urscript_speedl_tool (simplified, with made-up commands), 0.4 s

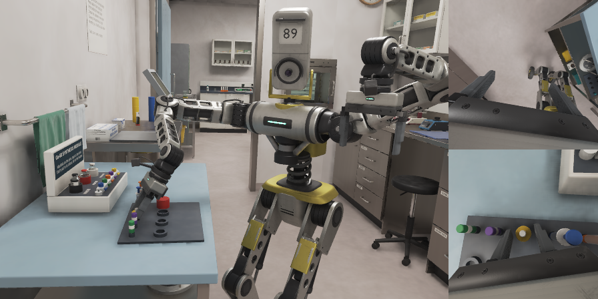R -264 431 1038, -50 84 -21, -38 0 92, 44. L 338 149 789, 0 100 0, -74 0 68, 110. Base. Camera 1268, 1 21 98, 100 -3 0

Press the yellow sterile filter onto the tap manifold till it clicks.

right: speedl(in_tool([-0.004, 0.000, 0.005, 0.00, 0.00, 0.00]), a=5)
right: rq_move(152)
left: speedl(in_tool([0.000, 0.000, 0.000, 0.00, 0.00, 0.00]), a=5)
left: rq_move(0)
set_base([0.000, 0.000, 0.000])
